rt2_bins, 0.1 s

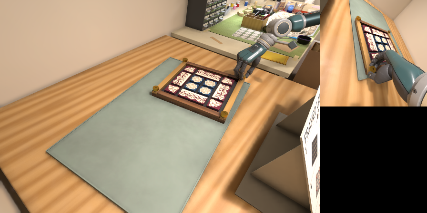R 466 -229 50, 1 3 -100, 57 82 3, 16, tips 16 33 123, 24 63 125, 6 65 125, -10 41 57, -22 41 52. Base. Camera 365 607 522, 40 -63 -66, -83 -56 3

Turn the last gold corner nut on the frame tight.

0 128 128 128 128 128 106 252 128 128 128 128 128 128 128 128 128 127 129 127 128 129 127 128 128 128
